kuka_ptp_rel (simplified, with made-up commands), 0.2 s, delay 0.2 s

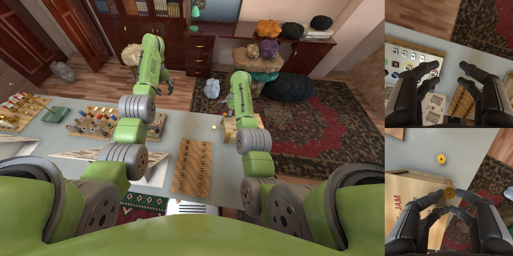R joints 2 16 61 23 43 -124 26, 610 -215 112, 0 0 -100, 96 27 0, 18, tips 18 -15 147, 18 19 147, -18 6 143, -18 -6 143. L joints -2 48 37 21 129 136 -132, 682 176 223, 0 0 -100, 13 -99 0, 38, tips 19 27 147, 18 -27 147, -18 -27 146, -18 27 146. Torso joints 722. Base. Camera 104 1 757, 52 1 -85, 2 -100 0

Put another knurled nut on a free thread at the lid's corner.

R: PTP_REL {A1 -0.40, A2 -2.05, A3 3.80, A4 -2.23, A5 -0.51, A6 0.76, A7 25.60}
R: GRIP(3.4)
L: PTP_REL {A1 0.01, A2 0.27, A3 -0.03, A4 -0.20, A5 -0.08, A6 0.12, A7 -0.09}
SET_torso({t1 -1.8})
